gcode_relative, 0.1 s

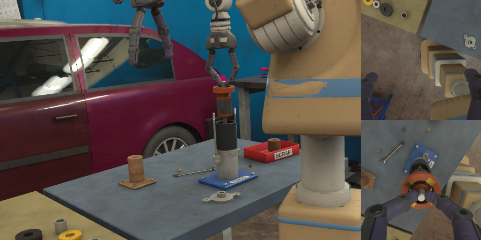R 319 -208 314, 0 0 -100, -100 -3 0, 6, tips 0 -11 145, 0 12 146. L 301 239 426, 0 0 -100, 0 -100 0, 126, tips 0 75 146, 0 -74 147. Base. Camera -159 1047 470, 44 -88 -19, -90 -43 -7

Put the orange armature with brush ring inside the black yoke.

T1 G91 G1 X0.0 Y-0.2 Z-0.7 A0.0 B0.0 C0.0 S0.0
